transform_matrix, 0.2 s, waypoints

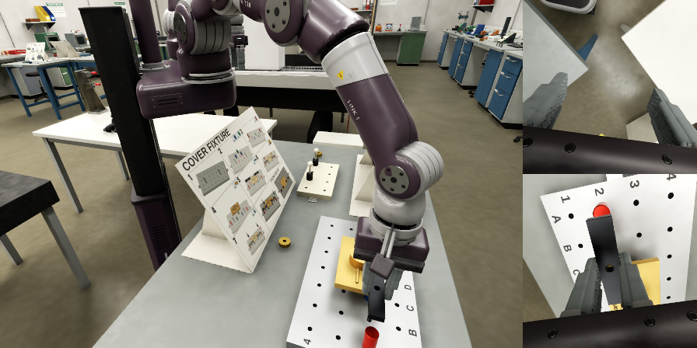R 221 -661 115, -1 1 -100, -77 64 1, 24. L 277 331 334, -1 0 -100, -1 100 0, 94. Base. Camera -58 -899 521, 28 82 -49, 94 -34 -4
right matrix: -0.642 -0.766 -0.007 0.221 -0.766 0.642 0.008 -0.661 -0.001 0.010 -1.000 0.115; gripper: 0.024
left matrix: -1.000 -0.008 -0.011 0.277 -0.008 1.000 0.000 0.331 0.011 0.000 -1.000 0.334; gripper: 0.094
base: 0.000 0.000 0.000

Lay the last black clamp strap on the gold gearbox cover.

right matrix: -0.643 -0.766 -0.004 0.222 -0.766 0.643 0.007 -0.660 -0.002 0.008 -1.000 0.113; gripper: 0.000
left matrix: -1.000 0.000 -0.001 0.277 0.000 1.000 0.000 0.331 0.001 0.000 -1.000 0.334
base: 0.000 0.000 0.001
